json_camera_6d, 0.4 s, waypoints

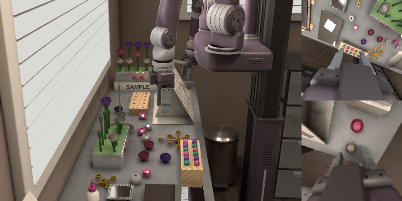R 203 -142 2270, -19 95 26, -45 -31 84, 59. L 41 15 1294, 1 93 36, -20 -35 91, 51. Base. Camera 741, 0 -94 -35
{"right": {"position": [0.203, -0.142, 2.270], "rotation": [-0.873, -0.042, -0.486, -0.450, -0.314, 0.836], "gripper": 0.059}, "left": {"position": [0.041, 0.015, 1.294], "rotation": [-0.979, 0.080, -0.189, -0.205, -0.349, 0.915], "gripper": 0.051}, "base": [0.000, 0.000, 0.000]}

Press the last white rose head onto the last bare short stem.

{"right": {"position": [0.200, -0.123, 2.273], "rotation": [-0.873, -0.043, -0.486, -0.450, -0.314, 0.836], "gripper": 0.059}, "left": {"position": [0.041, 0.015, 1.294], "rotation": [-0.979, 0.079, -0.189, -0.205, -0.349, 0.915], "gripper": 0.051}, "base": [0.000, 0.000, 0.000]}
